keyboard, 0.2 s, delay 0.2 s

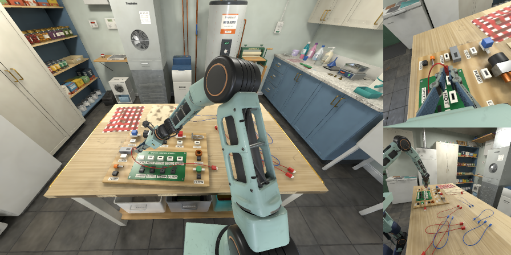R -291 566 440, -75 67 4, 5 0 100, 11. Base. Camera 678, 0 68 74, 100 0 0

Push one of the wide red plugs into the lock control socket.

> d4 f6 s2 x10
